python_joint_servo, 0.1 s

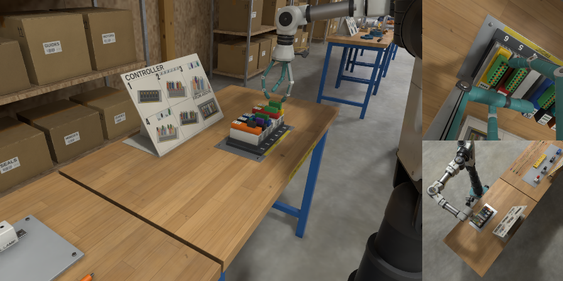R joints 77 107 -89 92 -87 78 95, 290 -646 999, 1 0 -100, 34 94 0, 68, tips 0 53 154, 30 17 200, -29 17 200. Torso joints 454. Base. Camera 288 504 1398, 20 -86 -48, -97 -24 2
arm.servo_j([1.339, 1.871, -1.545, 1.614, -1.517, 1.354, 1.656])
arm.gripper.move(0.068)
arm.move_thumb(0.000, 0.053, 0.154)
arm.move_index(0.030, 0.017, 0.200)
arm.move_middle(-0.029, 0.017, 0.200)
torso.move(0.454)
base.move(0.000, 0.000, 0.000)

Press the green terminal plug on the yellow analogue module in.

arm.gripper.move(0.058)
arm.move_index(0.023, 0.013, 0.200)
arm.move_middle(-0.022, 0.013, 0.200)
